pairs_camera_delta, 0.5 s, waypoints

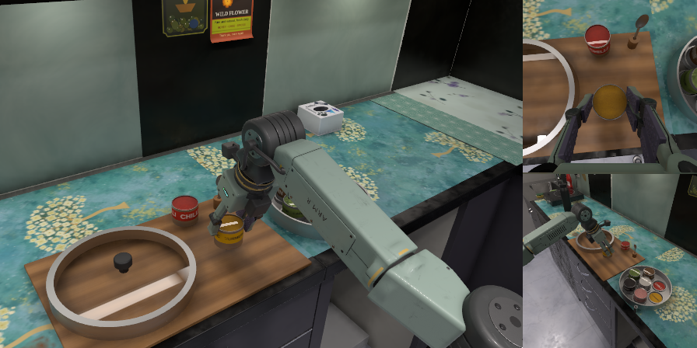R -57 87 848, -30 56 77, 84 -22 49, 53. Camera 1440, 7 -85 -51

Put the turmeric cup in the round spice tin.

position x=+147 y=-80 z=+106 rotation rx=-0.1 ry=+0.1 rz=-0.1 grip=-7
